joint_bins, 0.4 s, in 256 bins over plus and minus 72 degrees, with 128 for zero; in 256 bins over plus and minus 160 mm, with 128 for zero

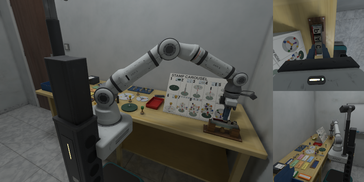R joints 64 47 70 1 63 21, 349 -597 112, 1 1 -100, -100 -7 -1, 23. Torso joints 452. Base. Camera -461 -494 518, 81 46 -37, 50 -86 1

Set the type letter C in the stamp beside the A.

128 130 128 128 126 128 0 128 128 128 128
